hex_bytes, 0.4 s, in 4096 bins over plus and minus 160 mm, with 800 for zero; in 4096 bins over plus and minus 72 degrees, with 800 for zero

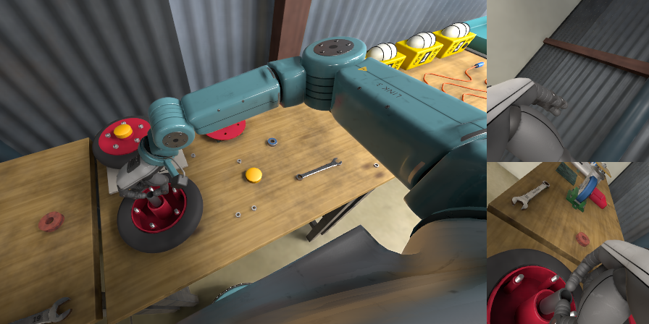R -220 434 217, 1 100 -1, -98 1 -18, 7, tips 18 31 107, 18 61 109, 7 45 63. L -552 -96 73, -34 -2 94, 91 26 34, 96, tips 15 12 123, 21 -106 124, 4 -106 125. Base. Head -25 54. Camera 535, 0 81 59, 100 0 0

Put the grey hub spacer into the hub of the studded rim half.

7FF7F581D800800800FFF800800800800800800800800800800800800800800800000800800800800800800800800800800800800800800
